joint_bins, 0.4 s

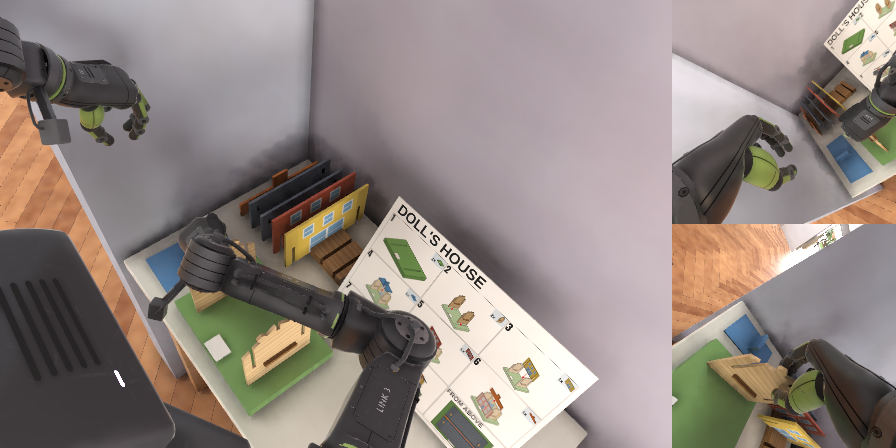R joints 63 7 -79 110 28 -83 23, 420 111 927, 38 -18 -91, 45 89 1, 18, tips 15 30 124, 24 63 125, 6 63 125, -10 40 63, -22 40 56. L joints 96 60 -55 120 86 -96 23, 419 239 1182, 11 18 -98, -86 52 0, 18, tips 15 -30 125, 24 -63 125, 6 -63 125, -10 -41 66, -22 -39 60. Torso joints 423. Base. Camera 7 -214 1744, 56 16 -81, 36 -93 7

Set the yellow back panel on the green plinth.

133 127 133 131 134 122 127 49 128 128 128 128 128 128 128 128 128 128 128 129 129 127 130 117 131 124 138 115 137 129 71 128 131 128 128 125 128 128 124 128 128 128 128 128 128 128 128 128 128 128
